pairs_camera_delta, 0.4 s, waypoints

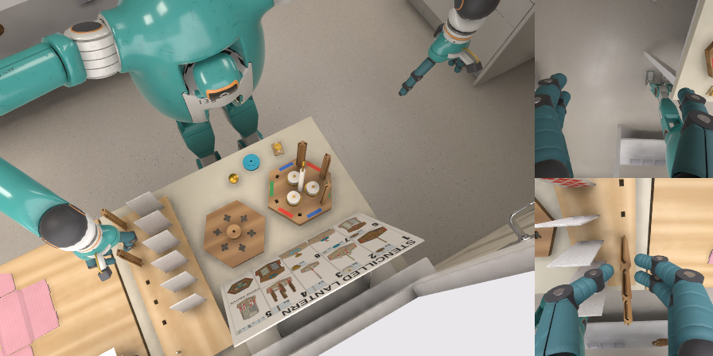R -336 165 870, 2 36 93, -88 45 -15, 24, tips 0 -21 145, 12 20 147, -12 20 147. L 385 -239 916, 3 36 93, -88 45 -14, 126, tips 0 75 145, 12 -74 147, -12 -74 147. Base. Camera 1885, -3 -36 -93

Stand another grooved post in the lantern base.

R: position x=+1 y=+10 z=+24 rotation rx=+0.0 ry=+0.0 rz=+0.1 grip=-8 thumb thumb_x=+0 thumb_y=+5 thumb_z=-2 index index_x=+0 index_y=-5 index_z=-1 middle middle_x=+0 middle_y=-5 middle_z=-1 | L: position x=+0 y=+0 z=+0 rotation rx=-0.3 ry=-0.1 rz=+0.0 | base forward=+0 left=+0 turn_left=+0.0
